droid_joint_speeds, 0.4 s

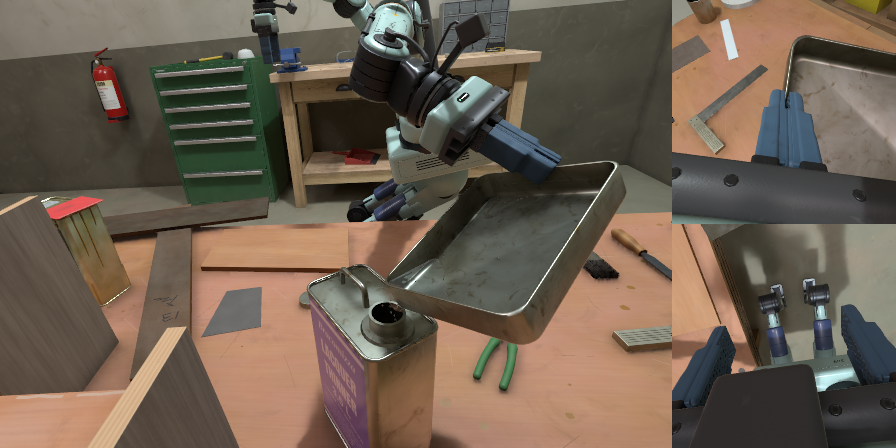R joints -42 29 -4 57 -21 97 34, 363 3 486, 0 0 -100, 0 -100 0, 94. L joints 79 35 -2 48 -58 60 -108, -131 859 385, -75 49 -45, 65 70 -31, 2. Torso joints 161. Camera 41 1247 520, 12 -89 -45, -99 -9 -8

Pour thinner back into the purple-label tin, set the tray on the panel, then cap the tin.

[0.00, 0.00, 0.00, 0.00, 0.00, 0.00, 0.00, 0.00, 0.36, -0.17, 0.26, 0.33, 0.50, -0.38, -0.07, 1.00, 0.000]
